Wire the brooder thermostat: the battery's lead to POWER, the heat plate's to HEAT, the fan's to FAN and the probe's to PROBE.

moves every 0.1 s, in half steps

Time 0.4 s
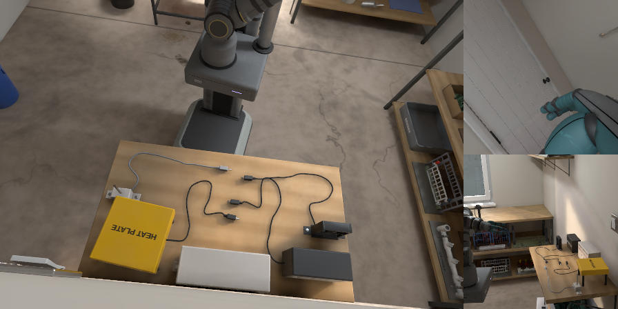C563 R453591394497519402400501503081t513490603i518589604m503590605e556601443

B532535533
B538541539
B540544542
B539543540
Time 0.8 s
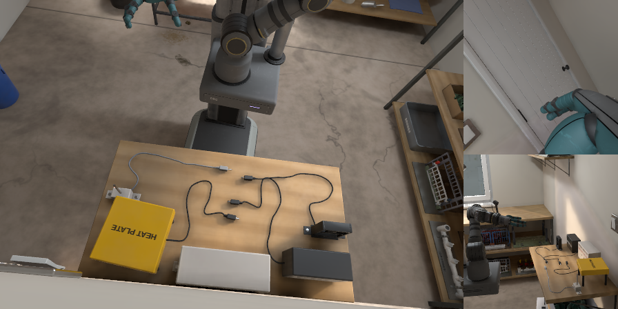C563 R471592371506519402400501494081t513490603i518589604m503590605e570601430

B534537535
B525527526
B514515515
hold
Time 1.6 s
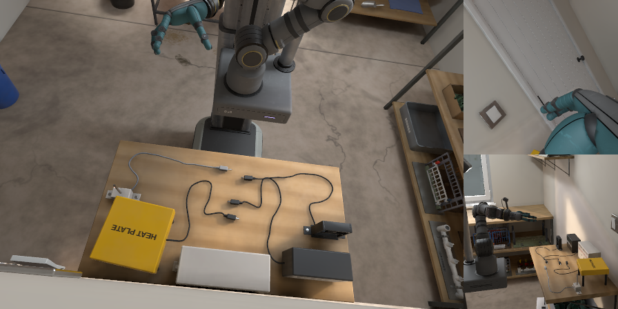C563 R487592355514519403401501486081t513490603i518589604m503590605e581601421

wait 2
Ri499500500m500493500
Ri497500500m500474495
Ri496500500m501456478
Ri496500500m502458461
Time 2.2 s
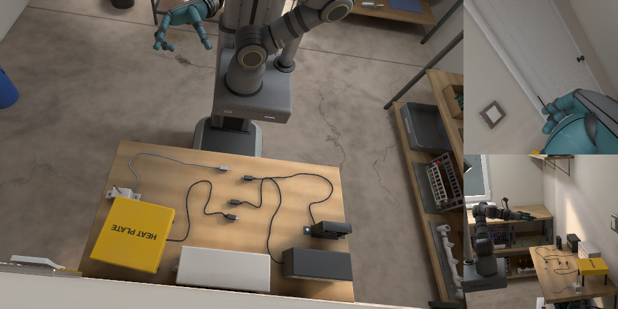C563 R487592355514519403401501486068t513490603i515589604m504552592e581601421

Rm501476465
Rm500492480
Rm500498493
hold
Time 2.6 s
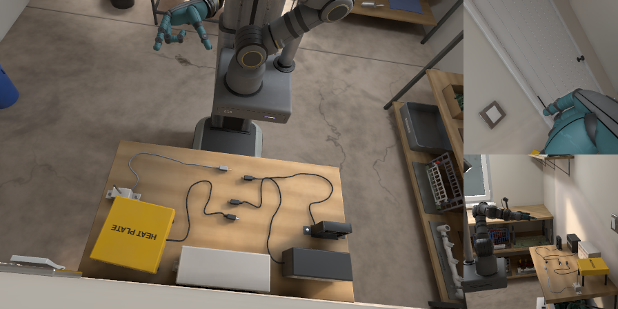C563 R487592355514519403401501486061t513489603i513589604m505537563e581601421

hold
R495504497502500500500
R491510493506500497500
R484520488512502496500e486486504
R475534484517502493500e477476508
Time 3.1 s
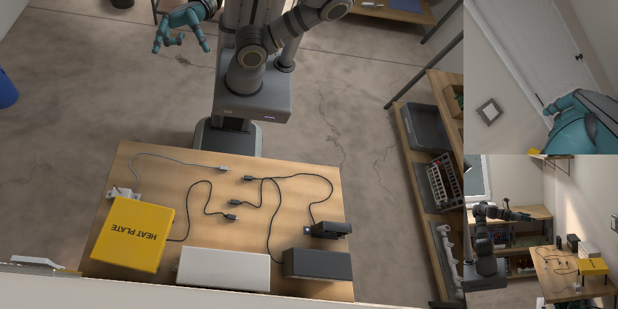C563 R486594354514523404401503487061t513489603i513589604m505536563e580600421

R468546479523502494500e468468513
R462560476531502493500e457460511
R457572468538502494500e447456510
R460582462544498495500e435452514
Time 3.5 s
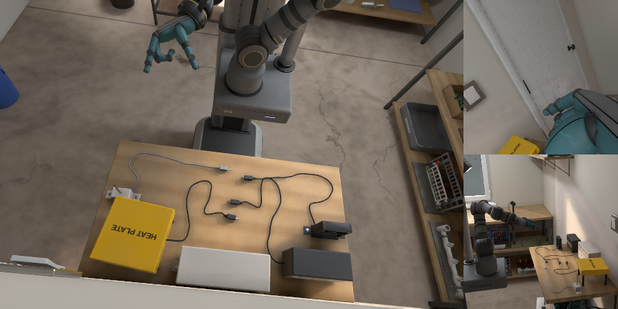C563 R480604350514538409401509489061t513489603i513589604m505536563e574594423

R479582457544488497500e429454525
R512574458542474499500e433462539
R541564463538466500500e439470548
R558560469536460500500e439476552
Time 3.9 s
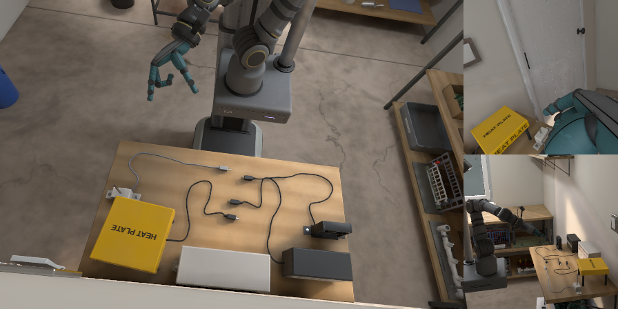C563 R482616344525558423403513478061t513489603i513589604m505536563e563587428

R562564472539456502500e435478549
R563568474541454504500e427480540
R563572474544452509500e421480528
R561576476547450513500e418482519
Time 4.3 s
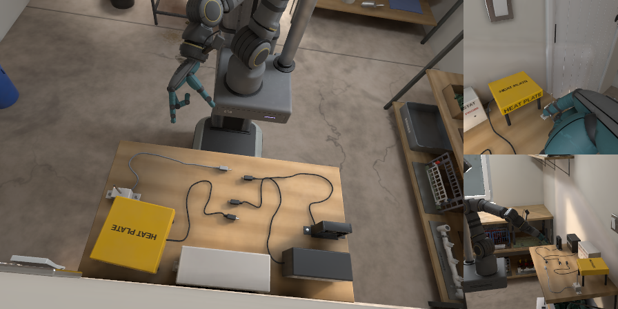C563 R493628341541574447411518457061t513489603i513589604m505536563e552584435

R559580479547448519500e418482505
R555580479548448525500e420484492
R553578480547446531500e426486479
R549576478546446535500e432488468
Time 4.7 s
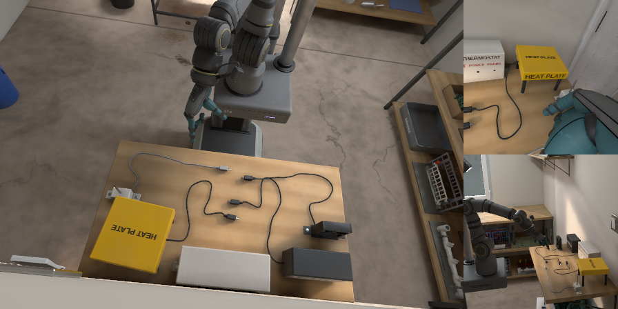C563 R502642339540590481424520438061t513489603i513589604m505536563e539581435

R547570476543446540500e443490458
R542562473540446546500e454492452
R542554469534446549500e465494447
R539546466529446554500e477496445
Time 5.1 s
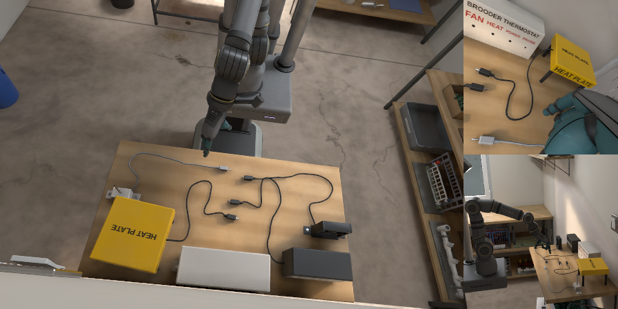C563 R508651337520598509439519423061t513489603i513589604m505536563e531580428

R541538461523446555500e489498445
R542528459519446556500e500500447
R544516455513448555500e509500452
R545508452508450553500e516500457
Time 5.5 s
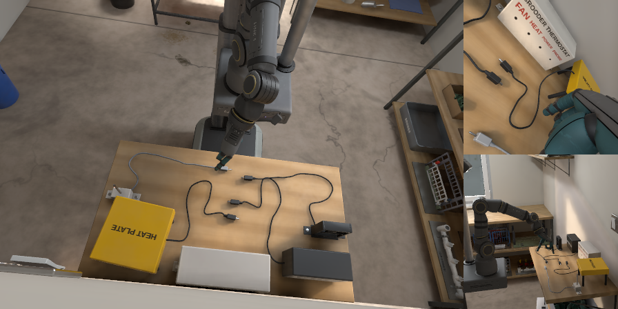C563 R514657330480596521462513408061t513489603i513589604m505536563e530579419

R547502452504452550500
R549496454499456547500
R550490456497460543500
R550488460496464537500
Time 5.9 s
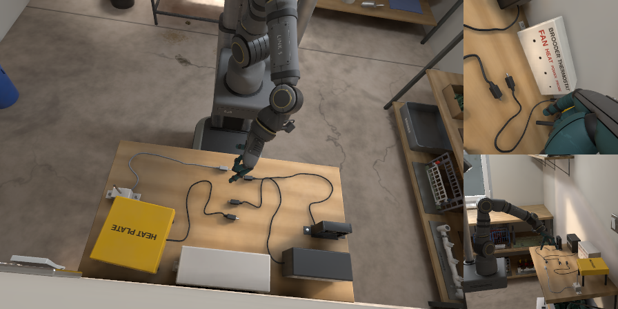C563 R521656322451586513483505402061t513489603i513589604m505536563e533580413

R547486466495468533500
R542486471494472527500
R535488476495478521500
R526490482495482517500
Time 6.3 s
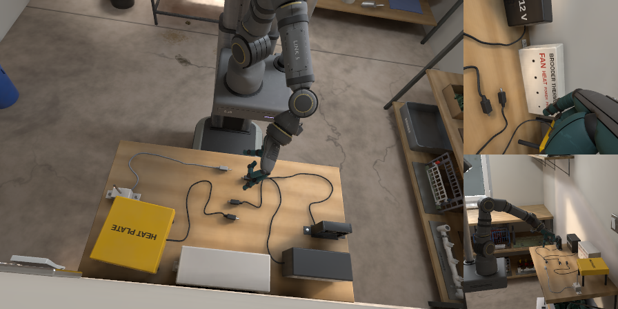C563 R528653317438578502498501400061t513489603i513589604m505536563e536580410

R519494489e514502498
hold
R504498497
hold
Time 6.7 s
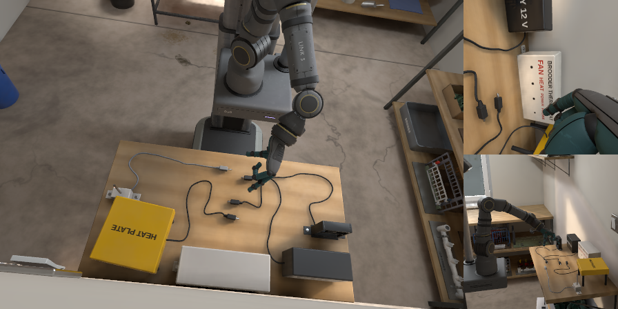C563 R530653316435576499502500400061t513489603i513589604m505536563e538580410

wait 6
R498500498
hold
hold
R496518486500502500500t500505501i500491501
R494536473500506500500t500510501i500485501
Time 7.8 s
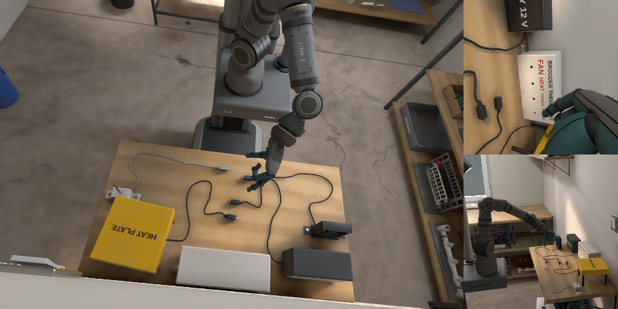C563 R529654315435576499501500400055t513492604i513583605m505536563e539580410

R491558457500510500500t500513501i500485501
R492570449500512500500t500513500i500494500
R492572447500512500500t500505500i500498500
R494568450500512500500t500509500i500488499m501500498
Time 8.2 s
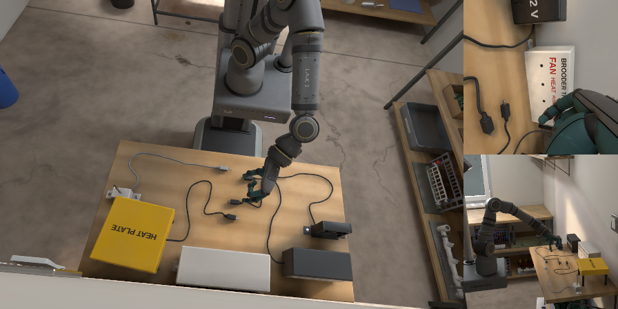C563 R528665307435576504494500400037t513505605i513572605m505536563e549585400

R495548466t500502500i500497500m501500500
Rt500509500i500492500m500500499
R497508494t500501500i500504500m500500501
hold
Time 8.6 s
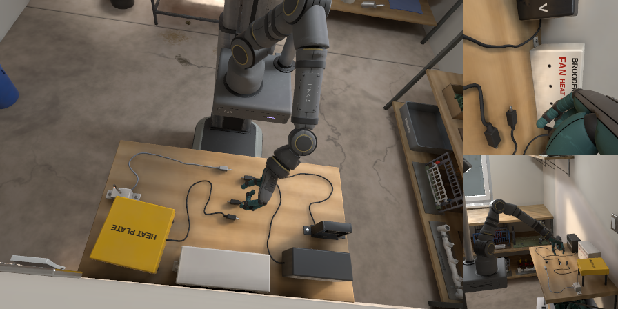C563 R528669304435576506491500400028t513511605i513567605m505536562e554589394

Ri500504500
hold
R496512501t500505500i500495500
R492534501
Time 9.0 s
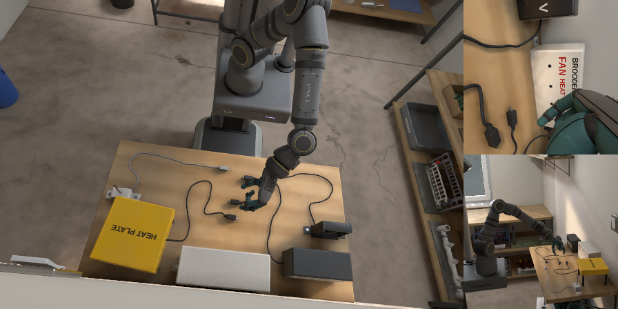C563 R528670304435576506491500400027t513512605i513567605m505536563e554589393

R488556500t500505500i500495500
R486568500t500504500i500495500
R488566500t500504500i500496500
R490556502t500504500i500495500
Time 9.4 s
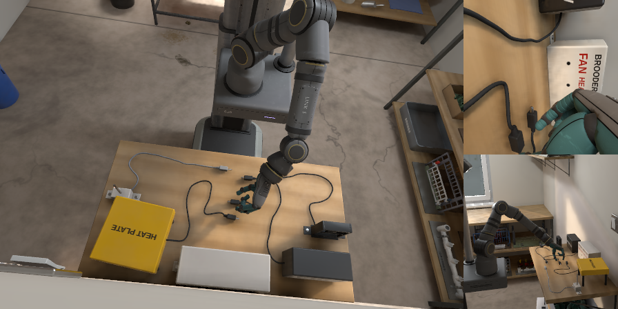C563 R526680304435576506491500400020t513517605i513561605m505536563e558593389

R494538501t500505500i500496500
R496520501t500505500i500496500
Rt500505500i500496500
Rt500505500i500496500
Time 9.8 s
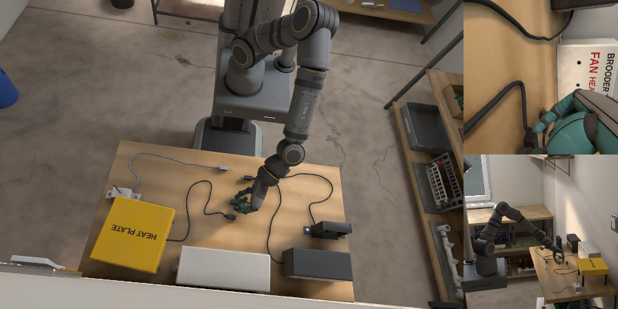C563 R526684304435576506491500400012t513522605i513556605m505536563e560596387

Rt500505500i500496500
Rt500505500i500496500
Rt500505500i500495500
Rt500506500i501495500
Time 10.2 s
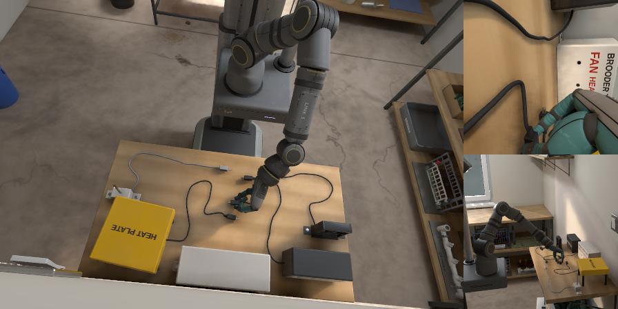C563 R526684304435576506491500400004t513528605i513552605m505536563e560596387

Rt500506500i501495500
Rt500504499i500497499m500500499
Rt501508497i501492497m500500498
Rt501513495i502487495m500500497
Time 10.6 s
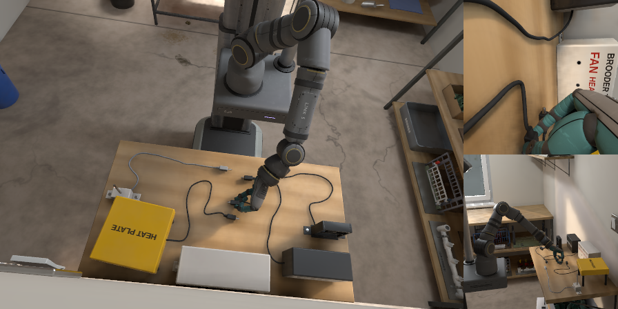C563 R526684304435576506491500400002t513529605i513550605m505537561e560596387

Rt501514495
Rt501515495i502486495m500500497
Rt501514495
Rm500500497
R498498498
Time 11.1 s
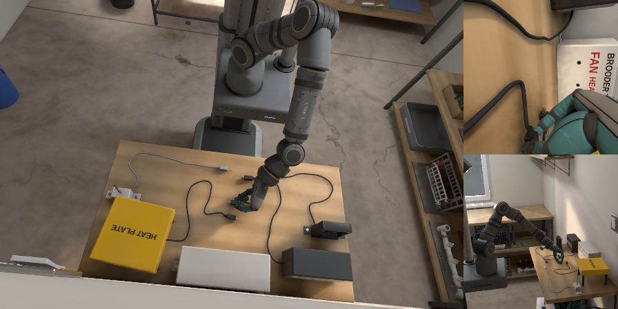C563 R526684304435576506491500400001t513530605i513550605m506537558e560596387

R495486497499488494500
R495472495500476490500m500500497
R493462497500464486500
R491460497501458484500
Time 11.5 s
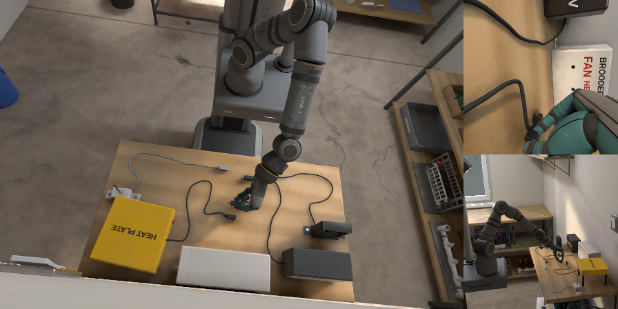C563 R525681303438578499502500400001t513530605i513550605m506537555e557592390

R489462496503454481500m500501498
R489464494503454481500
R489470492504458485500
R489476492502466490500
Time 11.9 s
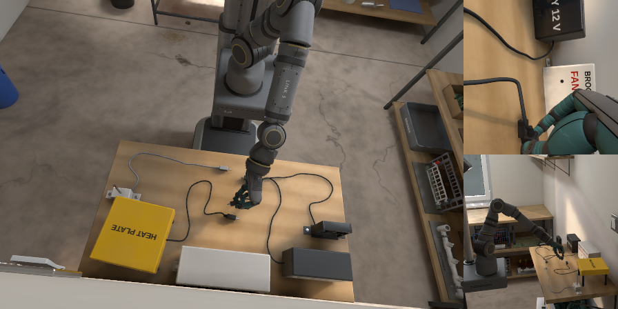C563 R524675302448584486527500404002t513530605i513550605m506538553e548586395

R489482492503470491500
R488484490503474493500e414486505
R486484488503474493500e406492505
R484484488503474495500
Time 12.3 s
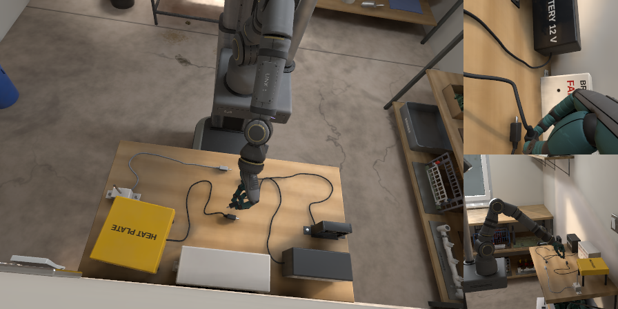C563 R523673300454586480541501409002t513530605i513550605m506538553e535584396

R484486488501474496500
R486490486501472496500
R483492480501466496500
R478492477501458496500
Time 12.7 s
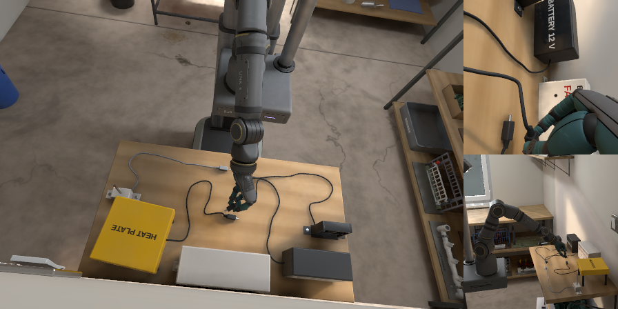C563 R521672298459588474555501416002t513530605i513550605m506538553e520585396

R474490474500452498500
R469492470496450501500
R469496470494450501500
R471500468492450503500
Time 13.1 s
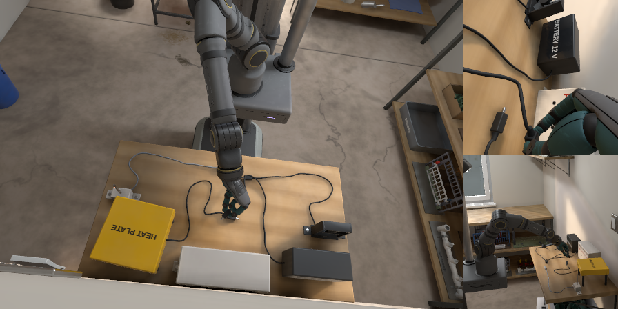C563 R517671294467587464575501434002t513530605i513550605m506538553e497596396

R473504470490450504500
R475506469489450506500
R477510469487450506500
R481512469485452506500
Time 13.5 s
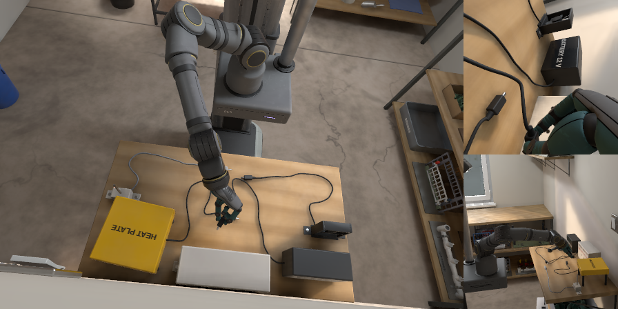C563 R513671288477584451591500458002t513530605i513550605m506538553e482613394

R483514468483452505500
R487514468483454505500
R489516465484460502500
R491516465486468502500
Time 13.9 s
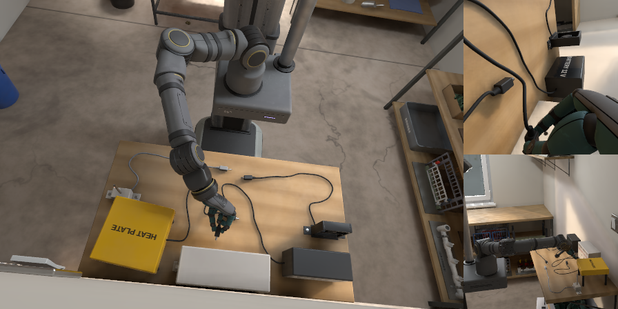C563 R511673282489579439598500483002t513530605i513550605m506538553e477628390

R494512475490480502500
hold
hold
hold
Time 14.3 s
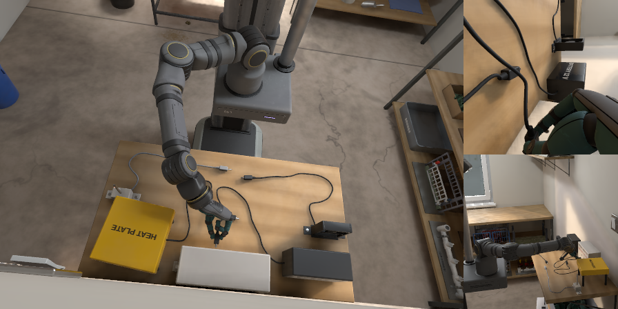C563 R511675279495576435600500491002t513530605i513550605m506538553e478634387

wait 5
R499500494502500500500t502514495
R498500488502502500500
R498500486
R496500486502502500500
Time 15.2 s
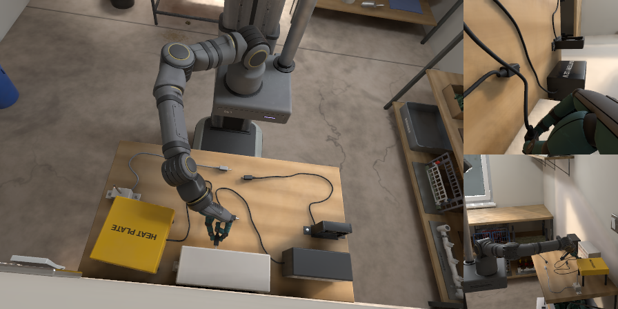C563 R510675278494577436600500491001t513530605i513550605m506538553e478634386

R498500488
R498500488
R498500488
R498498488
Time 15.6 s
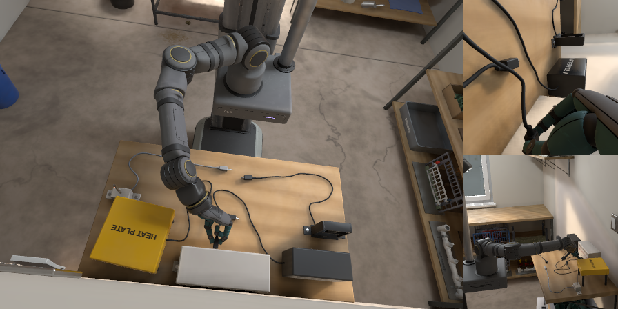C563 R510675276494577437600500490001t514530605i513550605m506538553e480634384

hold
R497500492
hold
hold
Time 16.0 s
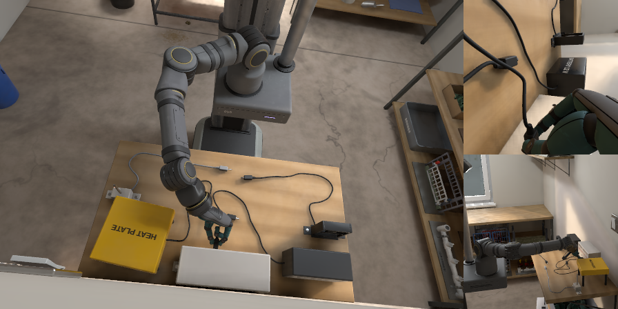C563 R510674275494577437600500491001t515530605i513550605m506538553e480634383

hold
R495500495t501520492i504479491
R493498495t502527487i506472486
R491498491t502528486i506472485
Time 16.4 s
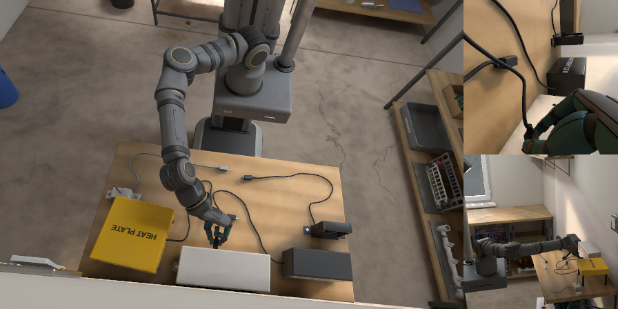C563 R510674275494577437600500491001t515531604i513550605m506538553e480634383

R492500487
R491500483
R491502479
R490500475
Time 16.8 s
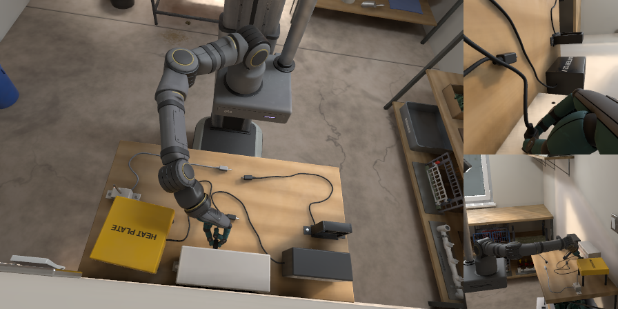C563 R510674274495577437600500491000t515531604i513550605m506538553e481635382

R489502471
hold
hold
hold
hold
